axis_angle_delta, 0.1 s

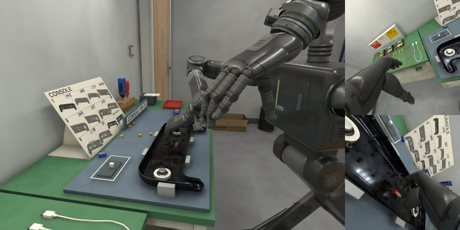R 449 -150 52, -10 -36 -93, 97 -25 -1, 22, tips 15 28 124, 24 66 125, 6 65 126, -10 40 66, -21 39 58. L 404 297 313, 0 0 -100, -100 0 0, 96, tips 15 12 123, 21 -106 124, 4 -106 125, -13 -107 122, -28 -104 102. Base. Camera 563 615 428, -12 -94 -32, -99 12 1

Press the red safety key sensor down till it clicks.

right position: 0.0 -0.1 0.5; rotation: 0.95 -0.30 -0.05 4.5; gripper: 1.3; thumb: 0.0 0.5 0.0; index: 0.0 -0.4 0.0; middle: 0.0 -0.5 0.0; ring: 0.0 0.0 0.0; little: 0.0 0.0 0.1
left position: 0.0 0.0 0.0
base: 0.0 0.0 0.0
